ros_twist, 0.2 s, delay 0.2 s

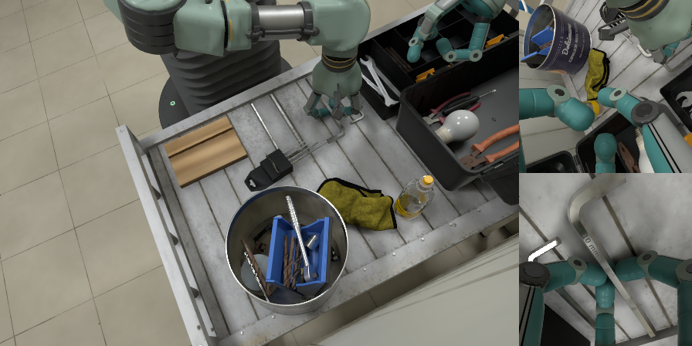R 491 123 0, 0 0 -100, -87 -49 0, 7, tips 0 -8 133, 16 9 133, -7 4 133. L 578 206 197, 9 -77 -63, -93 16 -33, 9, tips 0 0 147, 16 -10 108, -16 -9 108. Base. Camera 858 -147 643, -43 9 -90, 44 89 -12

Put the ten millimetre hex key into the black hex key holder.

right_twist: {linear: {x: 0.000, y: 0.001, z: 0.061}, angular: {x: 0.00, y: 0.00, z: 0.00}}
right_gripper: {position: 0.000}
right_thumb: {thumb_x: 0.000, thumb_y: 0.000, thumb_z: 0.000}
right_index: {index_x: 0.000, index_y: 0.000, index_z: 0.000}
right_middle: {middle_x: 0.000, middle_y: 0.000, middle_z: 0.000}
left_twist: {linear: {x: 0.000, y: 0.000, z: 0.000}, angular: {x: 0.00, y: 0.00, z: 0.00}}
left_gripper: {position: 0.009}
left_thumb: {thumb_x: 0.000, thumb_y: 0.000, thumb_z: 0.000}
left_index: {index_x: 0.000, index_y: 0.000, index_z: 0.000}
left_middle: {middle_x: 0.000, middle_y: 0.000, middle_z: 0.000}
cmd_vel: {linear: {x: 0.000, y: 0.000}, angular: {z: 0.00}}
